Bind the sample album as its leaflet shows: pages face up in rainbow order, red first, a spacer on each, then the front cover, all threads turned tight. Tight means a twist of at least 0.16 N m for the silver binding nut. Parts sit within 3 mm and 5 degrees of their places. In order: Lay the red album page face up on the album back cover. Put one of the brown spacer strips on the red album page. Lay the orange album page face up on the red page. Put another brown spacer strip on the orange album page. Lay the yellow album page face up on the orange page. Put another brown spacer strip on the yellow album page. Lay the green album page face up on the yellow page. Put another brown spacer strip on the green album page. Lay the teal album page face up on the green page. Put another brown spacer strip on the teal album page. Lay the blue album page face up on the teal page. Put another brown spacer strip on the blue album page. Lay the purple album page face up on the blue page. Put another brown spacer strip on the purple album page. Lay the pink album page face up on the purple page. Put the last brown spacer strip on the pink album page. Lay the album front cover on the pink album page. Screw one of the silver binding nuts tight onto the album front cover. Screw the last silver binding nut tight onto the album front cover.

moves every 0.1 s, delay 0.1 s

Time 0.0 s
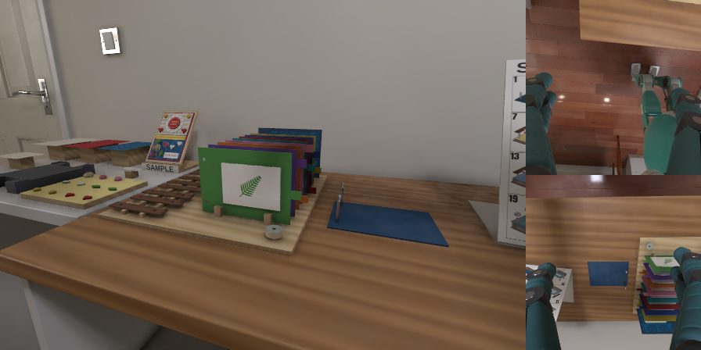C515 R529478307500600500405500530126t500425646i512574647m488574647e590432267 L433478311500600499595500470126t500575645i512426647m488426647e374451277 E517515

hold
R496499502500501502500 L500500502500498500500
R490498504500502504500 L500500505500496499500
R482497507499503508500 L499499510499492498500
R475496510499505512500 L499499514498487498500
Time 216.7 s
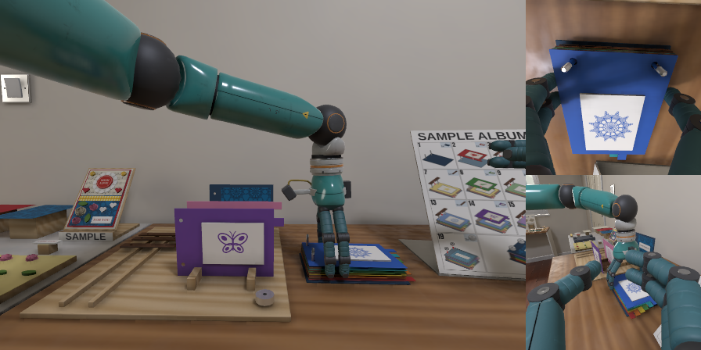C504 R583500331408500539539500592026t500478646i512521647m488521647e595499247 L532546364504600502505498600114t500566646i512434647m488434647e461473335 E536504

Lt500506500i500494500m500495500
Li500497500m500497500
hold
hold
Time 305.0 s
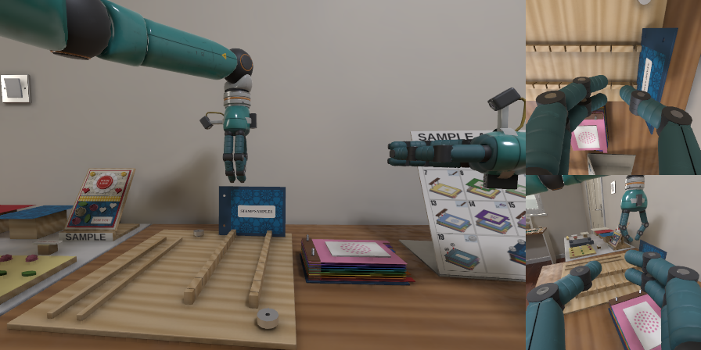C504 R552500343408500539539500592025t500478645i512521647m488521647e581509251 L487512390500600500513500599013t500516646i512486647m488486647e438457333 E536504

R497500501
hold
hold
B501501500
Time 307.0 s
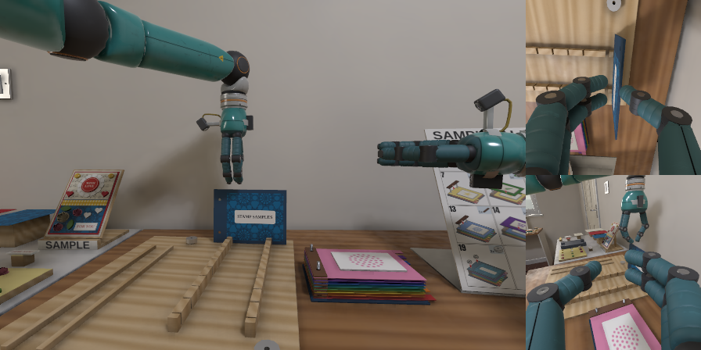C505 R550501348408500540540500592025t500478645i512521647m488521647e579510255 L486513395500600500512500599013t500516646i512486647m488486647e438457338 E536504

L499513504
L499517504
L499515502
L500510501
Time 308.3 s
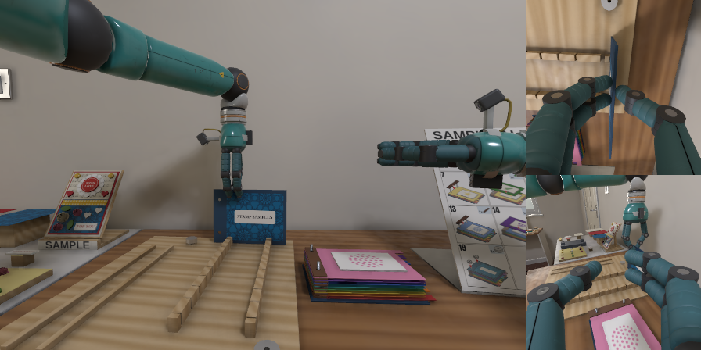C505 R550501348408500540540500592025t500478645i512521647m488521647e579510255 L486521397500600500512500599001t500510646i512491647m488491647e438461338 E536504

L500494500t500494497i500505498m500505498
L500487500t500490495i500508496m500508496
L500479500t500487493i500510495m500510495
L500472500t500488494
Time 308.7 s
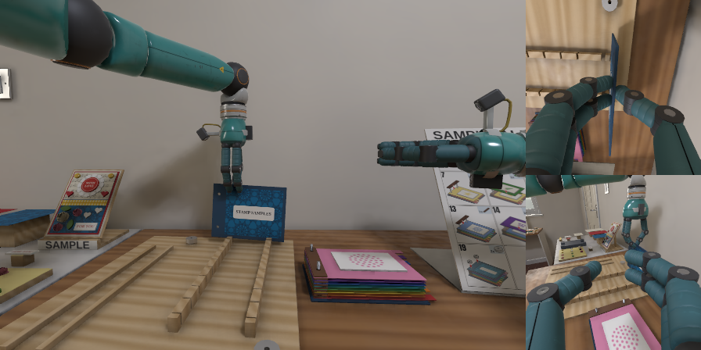C505 R549501348408500540540500592025t500478645i512521647m488521647e579510255 L486517397500600500512500599000t500509645i512493647m488493647e438460338 E536504

L500462500t500487494m500510496
L500455499
L500451499
L501453498
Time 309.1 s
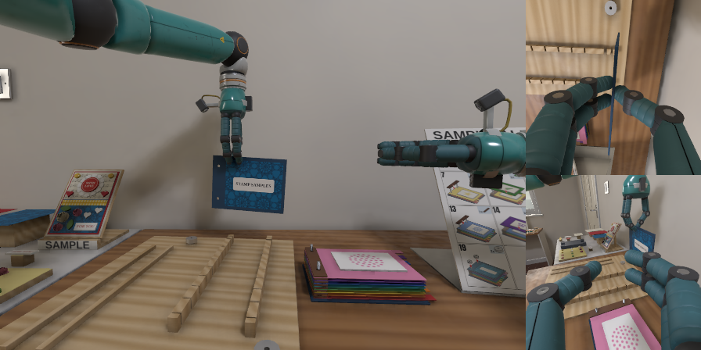C505 R549501348408500540540500592025t500478645i512521647m488521647e579510255 L486500397500600500512500599000t500508645i512493646m488493647e441454337 E536504

L505461493499504500500
L511472487499507501500
L518486476499508501500
L525496467499509501500
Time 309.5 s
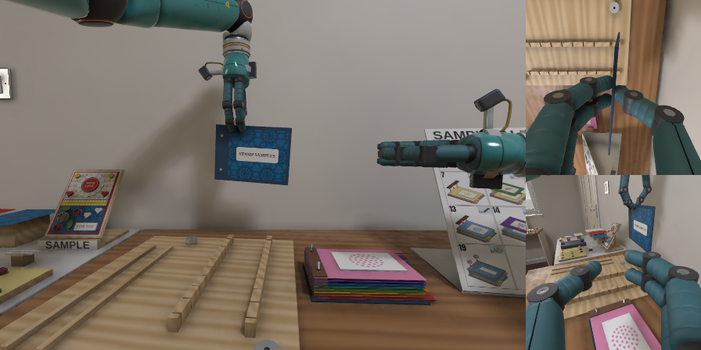C505 R550501348408500540540500592025t500478645i512521647m488521647e579510255 L489484393500600499518501598000t500508645i512493646m488493647e445447336 E536504

L528501462498509501500
R499500500 L530501461498509500500e497496498
R495500502 L529502462498509500500
R489500505 L526501466498508500500
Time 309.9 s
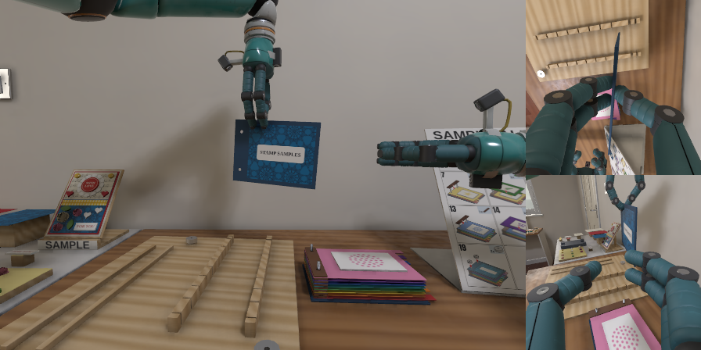C505 R549501348408500540540500592025t500478645i512521647m488521647e579510255 L501485376498600498532503595000t500508645i512493646m488493647e443446335 E536504

R479500510 L520501475499506500500
R471500514 L512501484499504500500
R470501514 L506501492t500488495m500511495
R473501513 L501500498499501499500
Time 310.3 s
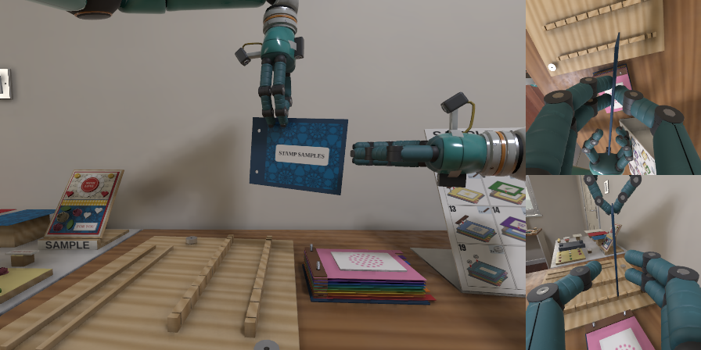C505 R538501353408500540540500592025t500478645i512521647m488521647e572508258 L509485366498600496539504592000t500508645i512493646m488493647e445445335 E536504

R479500510
R486500506
R493500503
hold
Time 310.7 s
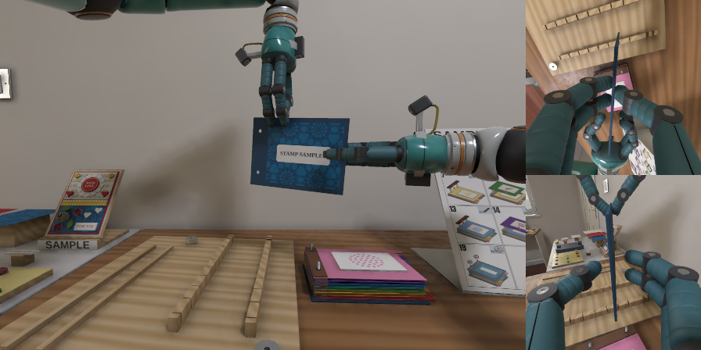C505 R531501356408500540540500592025t500478645i512521647m488521647e569506260 L509485366498600496540504592000t500508645i512493646m488493647e444445335 E536504

hold
B499500500
B491497496
L500500500 B477493491
B467490487
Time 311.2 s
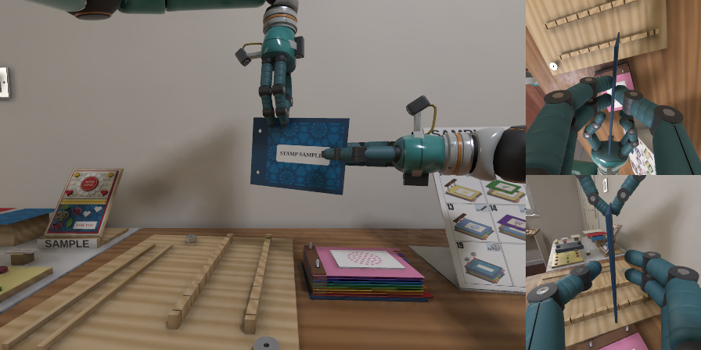C505 R531502355408500540540501592025t500478645i512521647m488521647e568506260 L509486365498600495540505592000t500508645i512493646m488493647e444445334 E536504

L499496494501500500500 B468490488
B479494492
hold
hold
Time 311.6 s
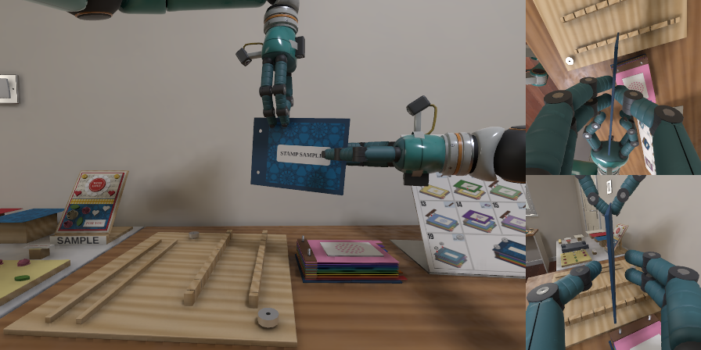C504 R530500355408500540540500592025t500478645i512521647m488521647e568507261 L508485364498600497539504592000t500508645i512493646m488493647e444446335 E536504

hold
hold
hold
hold
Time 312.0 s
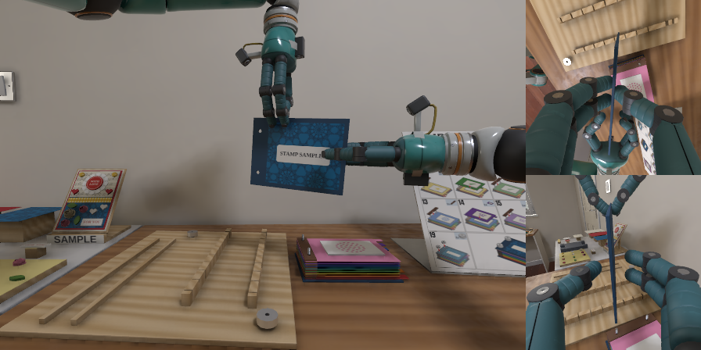C505 R530501355408500539539500592025t500478645i512521647m488521647e568506259 L507485364498600496539504592000t500508645i512493646m488493647e443445333 E536504

hold
hold
hold
Rt500504500i500496500m500496500
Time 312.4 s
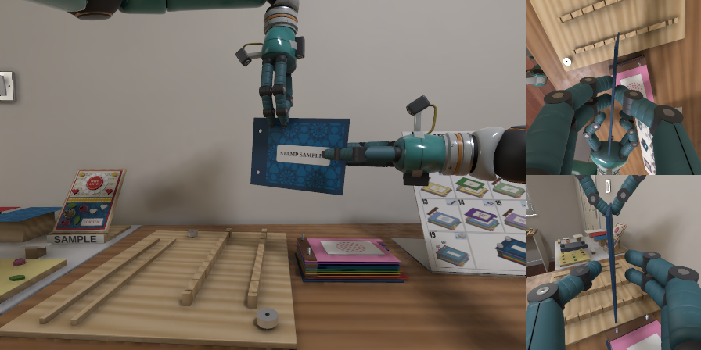C505 R530501355408500539539500592025t500478645i512521647m488521647e568506259 L508485364498600496539504592000t500508645i512493646m488493647e443445333 E536504

Rt500505500i500495500m500495500
Rt500505500i500495500m500495500
Rt500505500i500495500m500495500
Rt500505500i500495500m500495500
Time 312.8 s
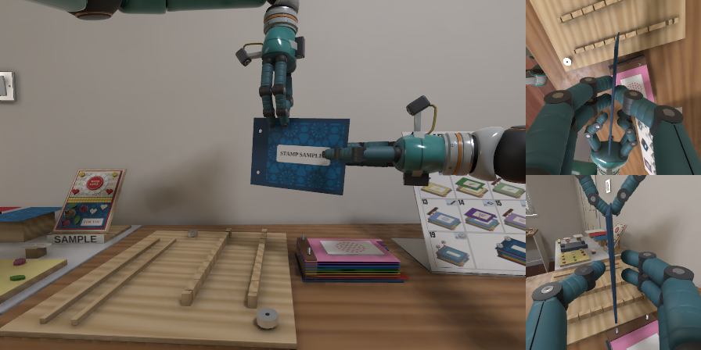C505 R530501355408500539539500592014t500484645i512515647m488515647e568506259 L508485364498600496539504592000t500508645i512493646m488493647e443445333 E536504

Rt500505500i500495500m500495500
Rt500505500i500495500m500495500
Rt500505500i500495500m500495500
Rt500505500i500494500m500495500
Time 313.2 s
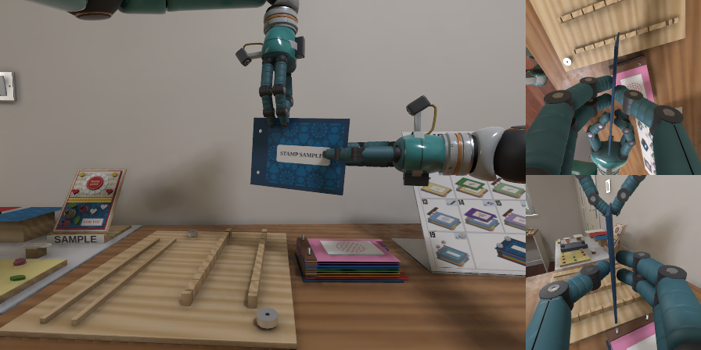C505 R530501355408500539539500592003t500489645i512510647m488510647e568506259 L508485364498600496539504592000t500508645i512493646m488493647e443445333 E536504

Rt500505500i500495500m500495500
Rt500504498i500497498m500497498
Rt500509495i500494496m500494496
Rt500513493i500491495m500491495 Li500509497m500512494
Rt500512494
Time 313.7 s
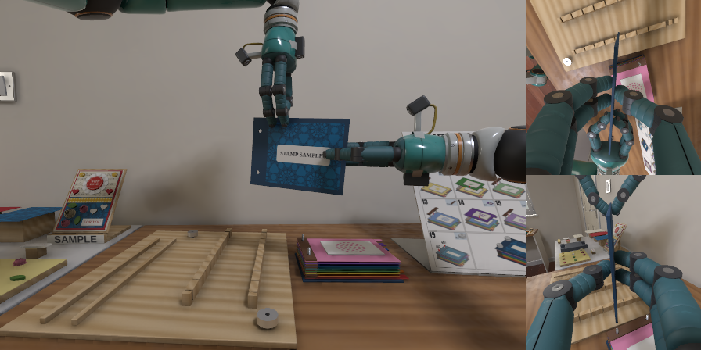C505 R530501355408500539539500592000t500492645i512508647m488508646e568506259 L508485364498600496539504592000t500508645i512493646m488493647e443445333 E536504

Ri500490496m500490496
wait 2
Lt500494497i500505498m500506497
Lt500499500i500501500m500501500
Lt500501500i500498500m500499500
Lt500503500i500497500m500497500
Lt500504499i500496499m500496499
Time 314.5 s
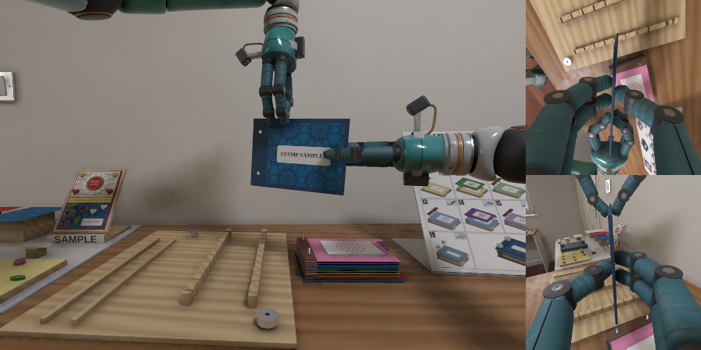C505 R530501355408500539539500592000t500492645i512507646m488507646e568506259 L508485364498600496539504592001t500510646i512491647m488491647e443445333 E536504

Lt500508500i500493500m500492500
Lt500515500i500485500m500485500
Lt500521500i500479500m500479500
Lt500525500i500475500m500475500
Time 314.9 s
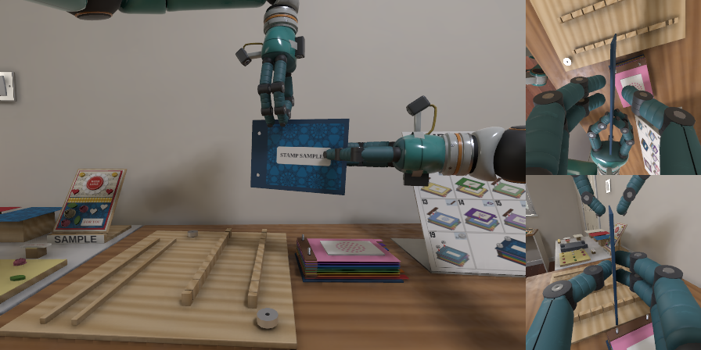C505 R530501355408500539539500592000t500492645i512507647m488507646e568506259 L508485364498600496539504592024t500521646i512480647m488480647e443445333 E536504

Lt500526500i500473500m500473500
Lt500527500i500473500m500473500
Lt500527499i500473499m500473499
Lt500523500i500477500m500477500
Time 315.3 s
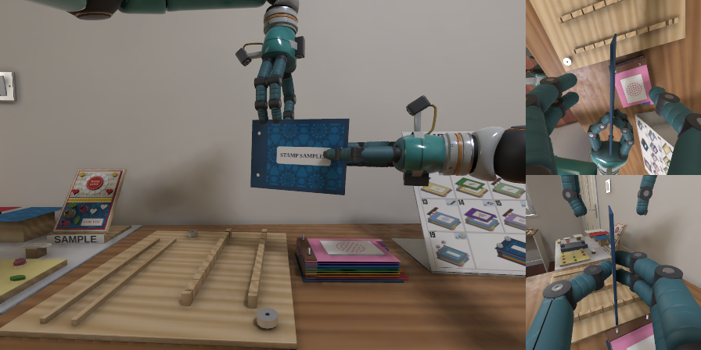C505 R530501355408500539539500592000t500492645i512507647m488507646e568506259 L508485364498600496539504592089t500554646i512448648m488448648e443445333 E536504

Lt500515500
Li500491499m500491499
Lt500504499i500496499
hold
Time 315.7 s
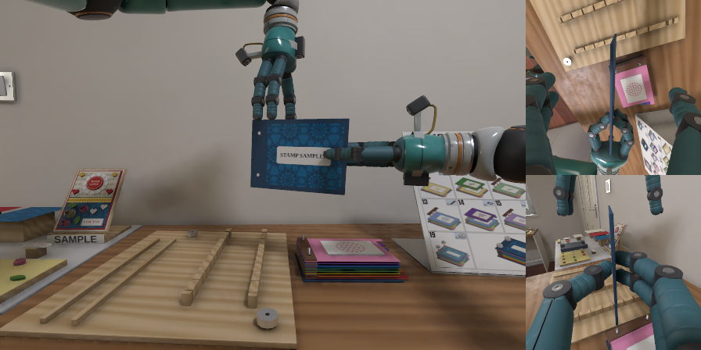C505 R530501355408500539539500592000t500492645i512507647m488507646e568506259 L508485364498600496539504592126t500574646i512427647m488427647e443445333 E536504

hold
L500497500m500499500
L500491500
L500487500
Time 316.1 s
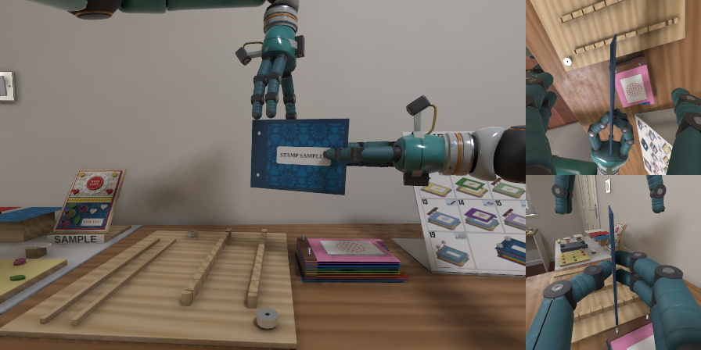C505 R530501355408500539539500592000t500492645i512507647m488507646e568506259 L507484364498600496539504592126t500575645i512427647m488426646e444445333 E536504

L500487500
R500500500494500503500 L499490500501501500500
R500500500483500507500 L500495500502502499500
R500500500471500512500 L500499500503502499500
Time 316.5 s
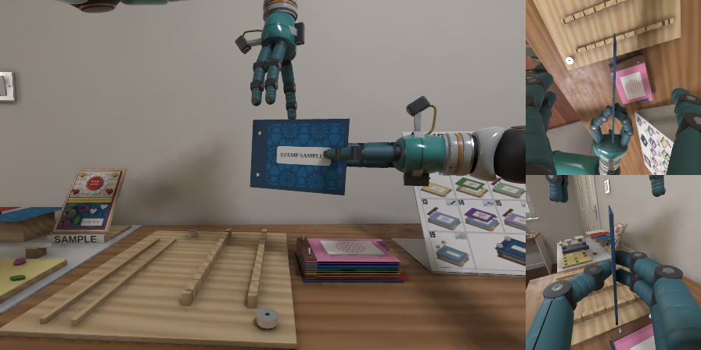C505 R530501355408500539539508592000t500492645i512507647m488507646e568506259 L507479364499600497540503592126t500576645i512427646m488426646e445443333 E536504

R500500500462500517500 L499501500503502499500
R500500500456500519500 L499505500502502499500
R500500500455500519500 L499511501
R500499500455500519500 L500515501
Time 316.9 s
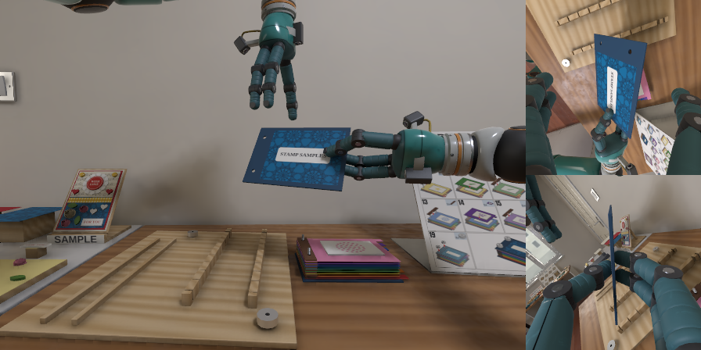C505 R530501355408501539528572563000t500492645i512507647m488507646e568506259 L507482365500600500543500590126t500576645i512427646m488426646e442444333 E536504

R500500500455500520500 L500517500
R500500500459500518500 L500516500
R500500500466500515500 L499516501
R500500500477500510500 L499515501
